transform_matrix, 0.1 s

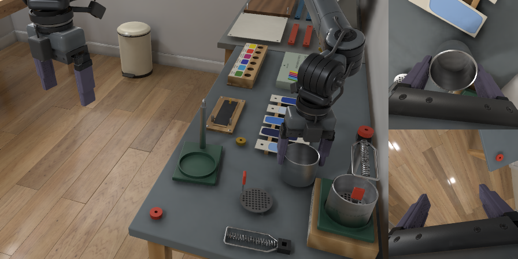R 506 19 245, 0 0 -100, 0 100 0, 94. L 224 410 61, 0 0 -100, -50 87 0, 79. Base. Camera 898 552 603, -68 -43 -59, -54 84 1
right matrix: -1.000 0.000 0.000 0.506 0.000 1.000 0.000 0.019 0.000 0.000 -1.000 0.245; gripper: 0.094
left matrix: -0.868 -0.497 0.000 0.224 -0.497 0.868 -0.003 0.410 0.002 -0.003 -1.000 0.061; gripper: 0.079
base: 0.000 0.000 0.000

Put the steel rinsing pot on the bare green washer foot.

left matrix: -0.868 -0.497 -0.005 0.229 -0.497 0.867 0.004 0.394 0.002 0.006 -1.000 0.075; gripper: 0.069
